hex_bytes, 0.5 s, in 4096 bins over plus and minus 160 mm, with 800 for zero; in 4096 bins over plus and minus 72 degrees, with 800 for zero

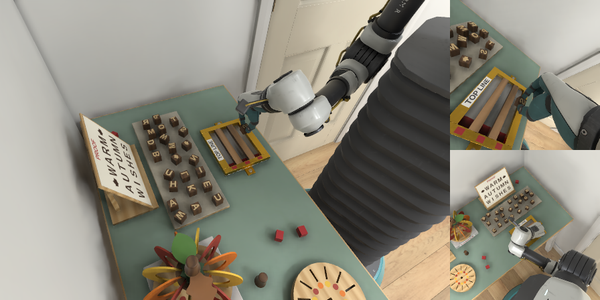R 100 535 528, -1 100 0, -46 -1 89, 7, tips 15 32 124, 15 61 126, 6 45 63, -10 42 56, -22 42 51. Base. Camera 597, 6 78 63, 100 -8 0

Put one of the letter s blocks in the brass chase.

8037FC80E80A7FD806FFF800800800800800800800800800800800800800800800800800800
